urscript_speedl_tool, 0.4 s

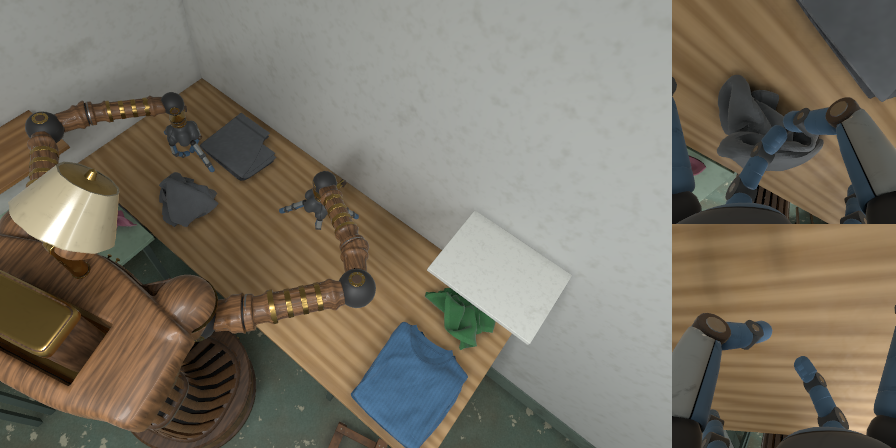R 20 1554 916, -5 99 14, -3 14 -99, 44, tips 0 -32 179, 146 0 157, -1 32 179, -143 0 160. L -524 1553 1200, 0 100 0, 65 0 76, 2, tips 0 13 172, 141 0 162, 0 -9 169, -142 0 161. Base. Camera 2520, 5 87 49, 100 -6 0

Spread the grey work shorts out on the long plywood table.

speedl(in_tool([0.000, 0.000, 0.000, 0.00, 0.00, 0.00]), a=5) # right
rq_move(197) # right
set_thumb([0.000, 0.000, 0.000]) # right
set_index([0.000, 0.000, 0.000]) # right
set_middle([0.000, 0.000, 0.000]) # right
set_ring([0.000, 0.000, 0.000]) # right
speedl(in_tool([0.016, -0.014, 0.046, -0.01, -0.01, -0.30]), a=5) # left
rq_move(216) # left
set_thumb([0.000, 0.022, 0.013]) # left
set_index([0.005, 0.000, -0.004]) # left
set_middle([0.000, -0.031, 0.021]) # left
set_ring([-0.009, 0.000, -0.009]) # left
set_base([0.000, 0.000, 0.000])
